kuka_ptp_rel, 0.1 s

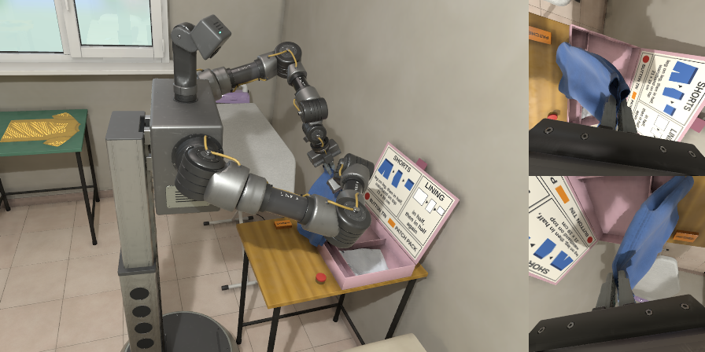R joints 73 19 -74 90 -51 -17 40, 614 43 297, 34 65 -68, -86 -8 -50, 8. L joints 110 11 -121 105 -63 -18 97, 600 119 311, 50 4 -86, 86 7 51, 6. Torso joints 875. Base. Camera 4 -1035 1049, 23 82 -53, 97 -22 9

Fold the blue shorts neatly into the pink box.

R: PTP_REL {A1 -0.95, A2 -0.44, A3 -0.46, A4 -1.72, A5 2.60, A6 -0.50, A7 -2.95}
R: GRIP(4.5)
L: PTP_REL {A1 -1.17, A2 -0.17, A3 -0.74, A4 -1.67, A5 0.89, A6 -2.00, A7 -1.44}
L: GRIP(3.7)
